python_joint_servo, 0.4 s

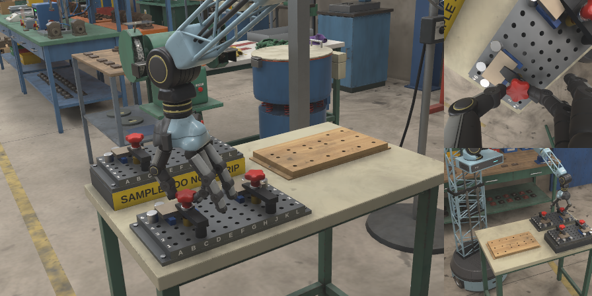R joints -68 87 -55 76 77 57 160, 675 467 102, 0 0 -100, -96 -28 0, 39, tips 0 -33 175, 30 95 176, 0 29 177, -30 96 176. Torso joints 842. Camera -29 1169 570, 60 -72 -35, -78 -63 -6
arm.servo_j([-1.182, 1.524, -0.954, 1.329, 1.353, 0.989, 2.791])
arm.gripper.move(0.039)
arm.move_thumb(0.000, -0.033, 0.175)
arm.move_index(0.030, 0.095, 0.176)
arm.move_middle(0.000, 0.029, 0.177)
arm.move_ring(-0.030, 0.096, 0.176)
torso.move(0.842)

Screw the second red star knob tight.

arm.servo_j([-1.185, 1.522, -0.954, 1.335, 1.355, 0.985, 2.806])
arm.gripper.move(0.041)
arm.move_thumb(0.000, -0.034, 0.175)
arm.move_middle(0.000, 0.030, 0.178)
arm.move_ring(-0.030, 0.097, 0.176)
